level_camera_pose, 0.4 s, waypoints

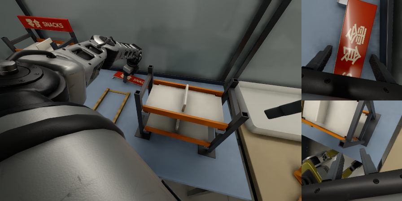R 288 226 161, -39 89 24, 90 30 32, 36. L -147 515 657, -30 94 16, 45 0 89, 84. Base. Head 45 49. Camera 533, 0 75 66, 100 0 0
R572556290461589524590530532036 L463629414470594516545500589084 B500500500 E500500

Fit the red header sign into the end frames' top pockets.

R565551316451577540587540529036 L463628414470594516546500589050
